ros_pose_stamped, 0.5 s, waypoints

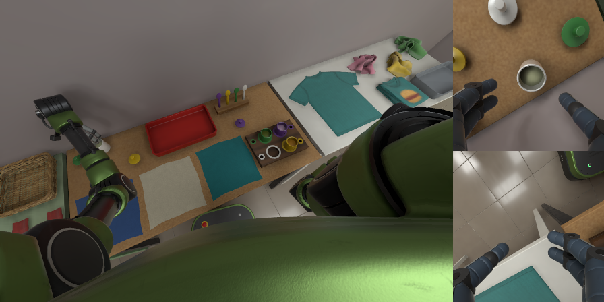R 223 -656 164, 0 0 -100, 32 95 0, 50, tips 0 -34 146, 12 33 147, -12 33 147. L 616 502 128, 0 -1 -100, 51 86 -1, 79, tips 0 48 146, 12 -48 147, -12 -47 146. Base. Camera 92 -15 795, 40 -10 -91, -25 -97 0
right_pose: {position: {x: 0.2234, y: -0.6558, z: 0.1638}, orientation: {x: 0.160, y: 0.987, z: -0.002, w: 0.002}}
right_gripper: {position: 0.0498}
right_thumb: {thumb_x: 0.0000, thumb_y: -0.0342, thumb_z: 0.1456}
right_index: {index_x: 0.0115, index_y: 0.0328, index_z: 0.1467}
right_middle: {middle_x: -0.0115, middle_y: 0.0326, middle_z: 0.1467}
left_pose: {position: {x: 0.6160, y: 0.5018, z: 0.1283}, orientation: {x: -0.263, y: -0.965, z: 0.005, w: 0.001}}
left_gripper: {position: 0.0787}
left_thumb: {thumb_x: 0.0000, thumb_y: 0.0484, thumb_z: 0.1459}
left_index: {index_x: 0.0115, index_y: -0.0476, index_z: 0.1468}
left_middle: {middle_x: -0.0115, middle_y: -0.0472, middle_z: 0.1464}
base: {forward: 0.0000, left: 0.0000, turn_left: 0.000}

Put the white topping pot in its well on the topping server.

right_pose: {position: {x: 0.2234, y: -0.6561, z: 0.1637}, orientation: {x: 0.160, y: 0.987, z: -0.002, w: 0.001}}
right_gripper: {position: 0.0496}
right_thumb: {thumb_x: 0.0000, thumb_y: -0.0344, thumb_z: 0.1457}
right_index: {index_x: 0.0115, index_y: 0.0325, index_z: 0.1467}
right_middle: {middle_x: -0.0115, middle_y: 0.0323, middle_z: 0.1467}
left_pose: {position: {x: 0.6164, y: 0.5077, z: 0.0994}, orientation: {x: -0.263, y: -0.965, z: 0.002, w: -0.001}}
left_gripper: {position: 0.0792}
left_thumb: {thumb_x: 0.0000, thumb_y: 0.0487, thumb_z: 0.1459}
left_index: {index_x: 0.0115, index_y: -0.0474, index_z: 0.1468}
left_middle: {middle_x: -0.0115, middle_y: -0.0461, middle_z: 0.1464}
base: {forward: 0.0001, left: 0.0001, turn_left: 0.000}
